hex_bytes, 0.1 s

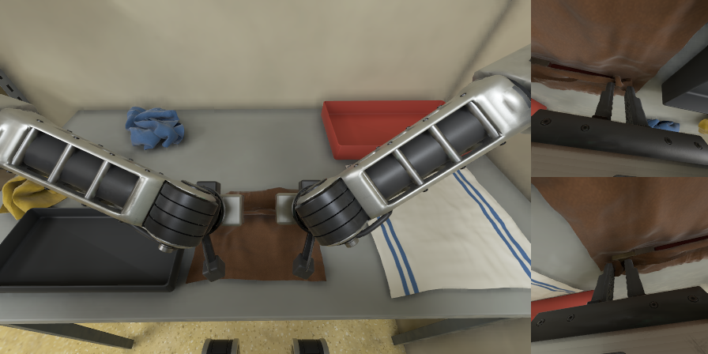R 72 387 258, 0 82 57, -100 0 0, 18. L -91 386 255, 0 82 57, -100 0 0, 18. Base. Head 0 49. Camera 417, 0 75 66, 100 0 0

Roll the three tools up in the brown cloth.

80A8017F38057F97FBCF48068017F6800800800CAB800800800800800
